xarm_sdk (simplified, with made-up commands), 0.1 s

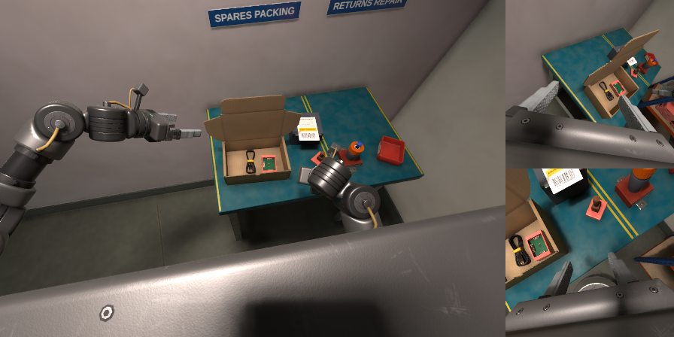R 393 -255 112, 41 -16 -90, -37 -93 0, 66. L 582 116 228, 41 -66 -63, -76 -63 17, 110. Base. Camera 114 -14 742, 48 -8 -87, -17 -99 0
right.set_servo_cartesian([393.4, -255.0, 111.6, -179.9, -26.5, -21.8])
right.set_gripper_position(507)
left.set_servo_cartesian([582.0, 116.2, 228.3, 164.6, -49.2, -38.6])
left.set_gripper_position(850)
base.move(0.0, 0.0, 0.0)

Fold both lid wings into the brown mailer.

right.set_servo_cartesian([394.2, -253.4, 111.8, -180.1, -26.5, -21.7])
left.set_servo_cartesian([582.7, 117.8, 227.7, 164.6, -49.4, -38.6])
base.move(-20.8, 0.7, -4.0)
